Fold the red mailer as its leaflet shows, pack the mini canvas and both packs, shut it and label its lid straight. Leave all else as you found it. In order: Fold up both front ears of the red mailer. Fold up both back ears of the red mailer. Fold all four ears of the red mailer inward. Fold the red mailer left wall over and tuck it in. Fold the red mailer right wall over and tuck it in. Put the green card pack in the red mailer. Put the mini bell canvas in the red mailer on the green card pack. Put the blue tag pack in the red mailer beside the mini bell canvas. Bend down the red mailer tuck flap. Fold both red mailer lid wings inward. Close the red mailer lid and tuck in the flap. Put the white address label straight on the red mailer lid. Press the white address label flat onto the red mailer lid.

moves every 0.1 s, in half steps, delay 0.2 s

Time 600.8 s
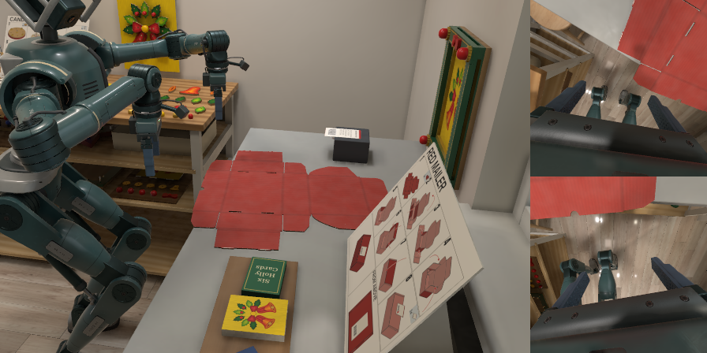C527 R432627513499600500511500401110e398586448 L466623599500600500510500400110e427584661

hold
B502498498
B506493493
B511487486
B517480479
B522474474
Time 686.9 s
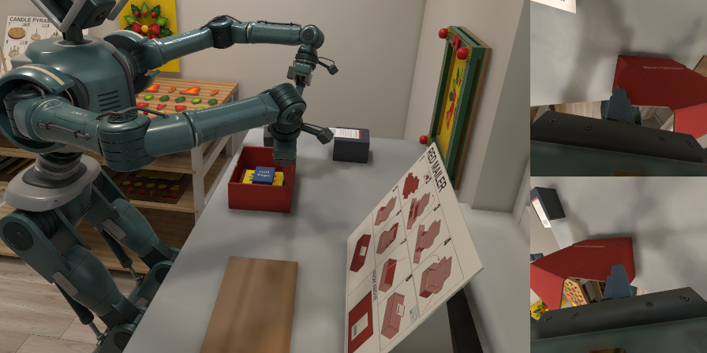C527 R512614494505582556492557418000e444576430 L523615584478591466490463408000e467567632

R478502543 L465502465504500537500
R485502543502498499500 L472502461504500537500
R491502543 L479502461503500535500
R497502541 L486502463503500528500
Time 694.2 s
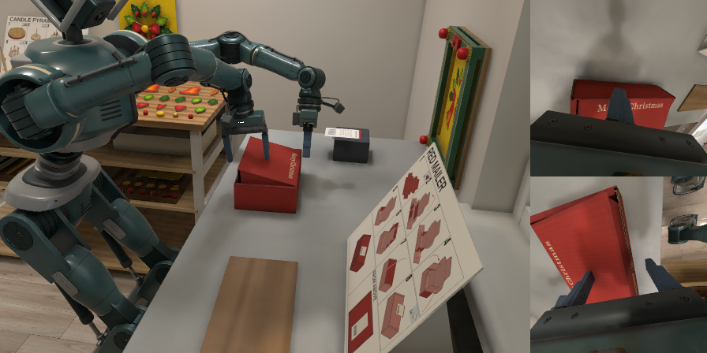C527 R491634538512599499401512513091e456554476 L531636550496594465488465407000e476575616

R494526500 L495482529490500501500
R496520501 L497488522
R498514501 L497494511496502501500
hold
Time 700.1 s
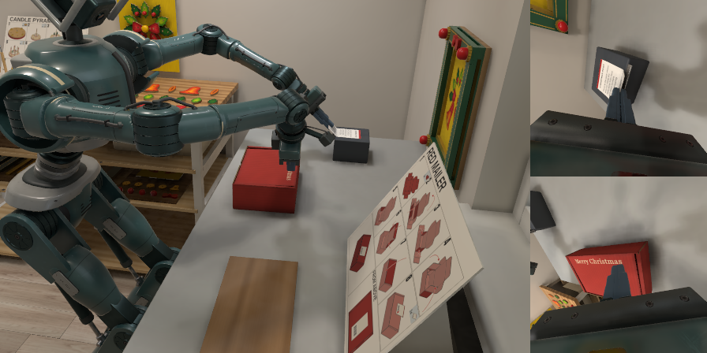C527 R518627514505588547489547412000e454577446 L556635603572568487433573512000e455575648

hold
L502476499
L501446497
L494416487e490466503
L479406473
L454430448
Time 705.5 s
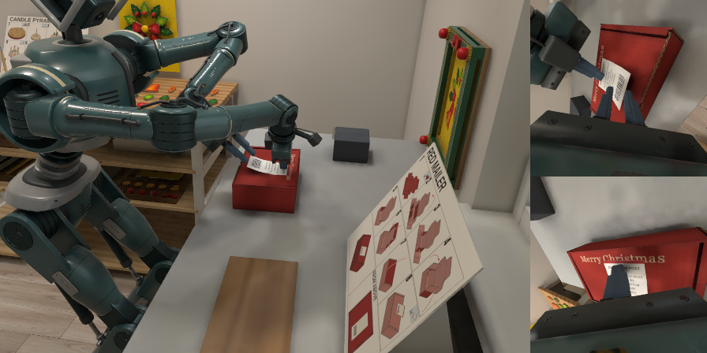C527 R515637536506588547490548413000e458581458 L491632537573568491432573509020e477566607

R444494508 L511478587503500528540
R453514505 L518482589504500530500
R477522501 L519480591504500530500e425496598
R494520500501500502500 L519480591504500530500
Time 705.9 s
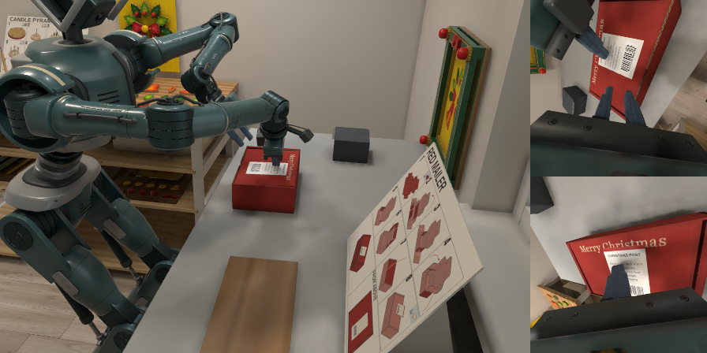C527 R508635536506588547490547412000e457578454 L490626553560579493421561509026e468563629

R498508501 L518480587505500528500
R496498499 L515486571503500522500
R488486502 L512490551503500516500
R464486505 L507494527503500510500
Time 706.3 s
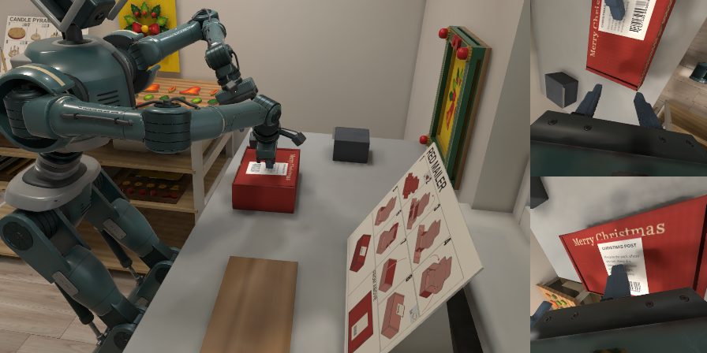C527 R506637537507588547489548413000e457579452 L494622572542591495410542511060e452564647

R446494507e491478480
R455512504 L501500502500500500500
R478522503
R494520500 L500502500
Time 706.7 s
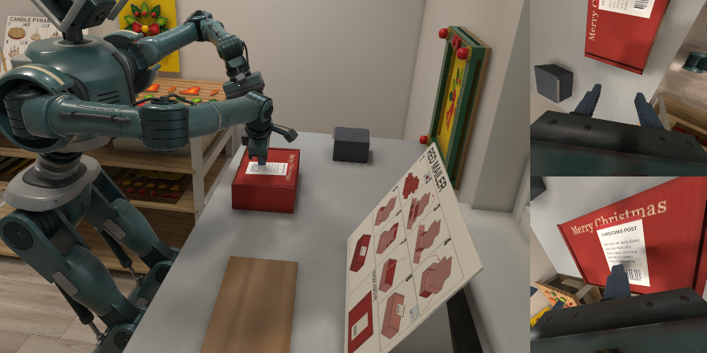C527 R499635537506588547489547412000e456576450 L496620579534594496407534511060e448565651

R500506500
R499486498
R500462494
R500446468
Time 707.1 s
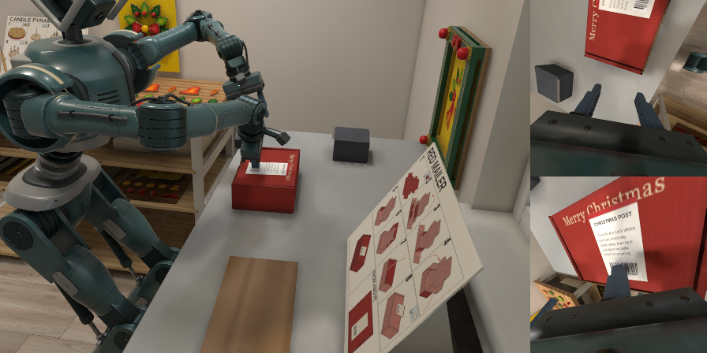C527 R496637538506588547489547413000e455576449 L496620579534594496407535511060e448565651

R497448438500500500540
R496456417500500500540
R496464411500500500540
R496468411500500500540e456488436
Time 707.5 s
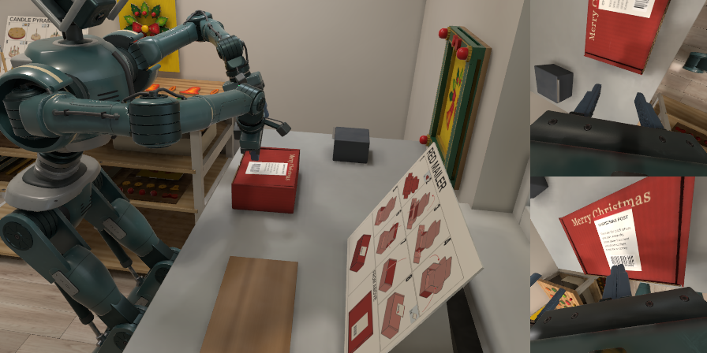C527 R496628531506588547489547412004e452572443 L496620579534594496407535511060e448565651

R495470413499500503538e456490443
R495476428e465492459
R498484448
R500492473
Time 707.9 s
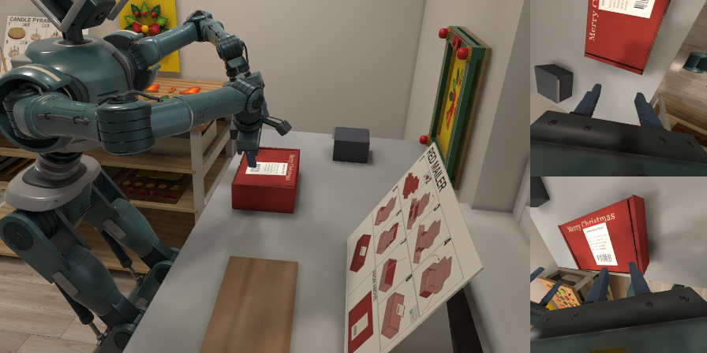C527 R494621512506588547489547413040e443570429 L496620579534594496407535511060e448565651

hold
hold
hold
hold
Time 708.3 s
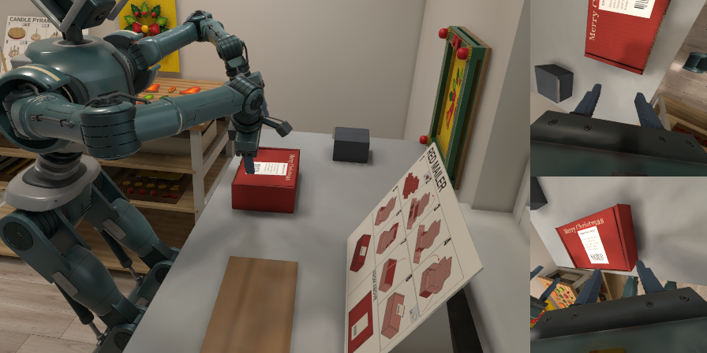C527 R494618505505588547489547412060e440569425 L496620579534594496407535511060e448565651

hold
L498500501
hold
hold
hold
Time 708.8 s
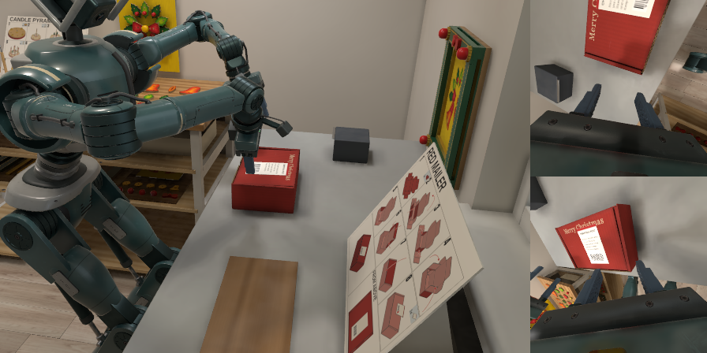C527 R494618505505588547489547412060e440569425 L496620579534594496407535511060e448565651

hold
hold
hold
hold
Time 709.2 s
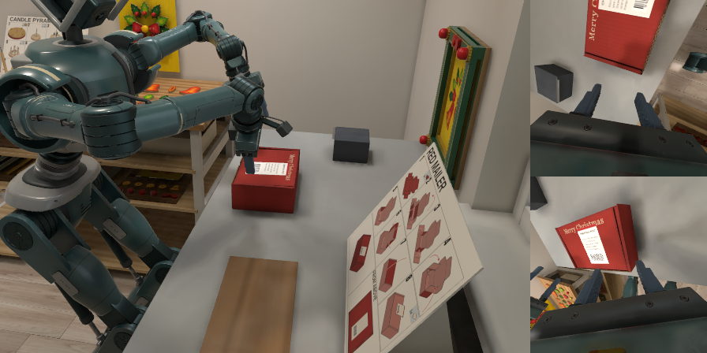C527 R494618505505588547489547412060e440569425 L496620579534594496407535511060e448565651

hold
hold
hold
hold
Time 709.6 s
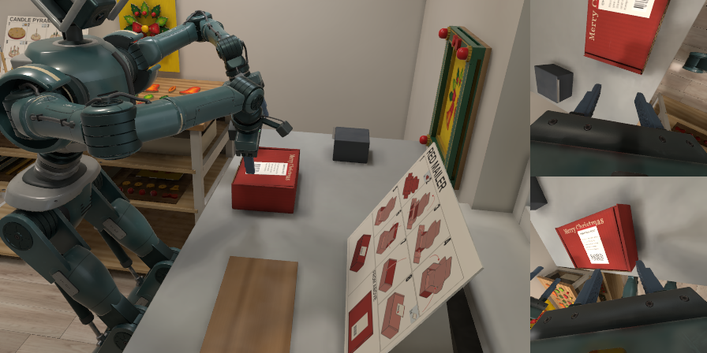C527 R494619505505588547489547412060e440569425 L496620579534594496407535511060e448565651

done
